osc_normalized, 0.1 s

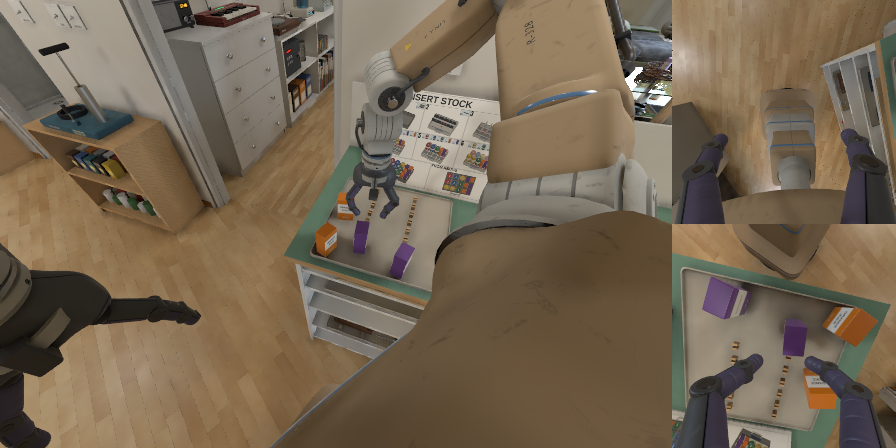R 303 -472 140, -1 -1 -100, 87 50 -1, 47, tips 0 -32 146, 0 32 147. L 283 24 310, 0 0 -100, 0 -100 0, 126, tips 0 75 146, 0 -74 147. Base. Head -50 48. Camera 71 -63 611, 43 -51 -75, -77 -64 0

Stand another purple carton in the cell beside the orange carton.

[0.011, 0.030, -0.023, -0.003, -0.016, -0.022, 0.25, 0.000, 0.000, 0.000, 0.000, 0.000, 0.000, 0.000, 0.000, 0.000, 0.000, 0.000, 0.000, -1.00, 0.000, 0.000, 0.000, 0.000, 0.000, 0.000, 0.000, 0.000, 0.000, 0.000, 0.000]
